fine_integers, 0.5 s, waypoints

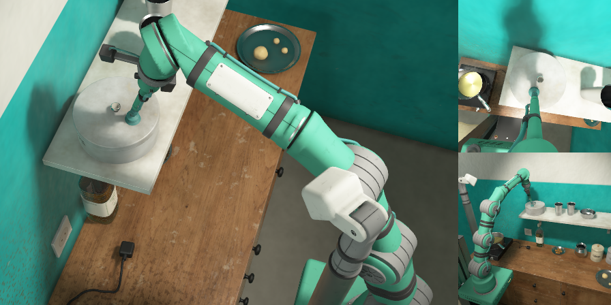R 212 635 536, 6 31 -95, 92 34 17, 0. Camera -495 279 1704, 51 10 -86, 28 -96 5
21203,63489,53558,-16783,-24656,-4520,0

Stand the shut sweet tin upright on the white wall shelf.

21270,63712,52955,-16783,-24655,-4501,4000
